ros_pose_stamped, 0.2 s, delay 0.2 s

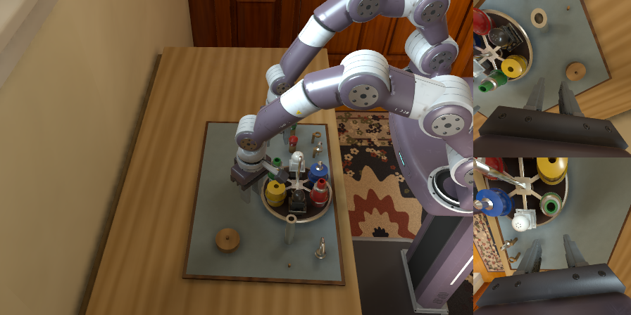R 459 -94 944, 0 1 -100, 98 19 0, 45. L 528 124 968, 1 0 -100, 70 71 1, 30. Base. Camera 506 795 1873, 5 -66 -75, -100 -5 -3
right_pose: {position: {x: 0.4587, y: -0.0937, z: 0.9436}, orientation: {x: -0.638, y: -0.770, z: -0.003, w: 0.001}}
right_gripper: {position: 0.0446}
left_pose: {position: {x: 0.5282, y: 0.1241, z: 0.9677}, orientation: {x: 0.381, y: 0.925, z: 0.003, w: 0.002}}
left_gripper: {position: 0.0299}
base: {forward: 0.0000, left: 0.0000, turn_left: 0.000}

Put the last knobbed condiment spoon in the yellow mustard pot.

right_pose: {position: {x: 0.4234, y: -0.1939, z: 0.9268}, orientation: {x: -0.798, y: -0.599, z: -0.057, w: 0.040}}
left_pose: {position: {x: 0.4697, y: 0.0193, z: 0.9579}, orientation: {x: 0.384, y: 0.923, z: 0.000, w: 0.000}}
base: {forward: 0.0000, left: -0.0001, turn_left: 0.000}
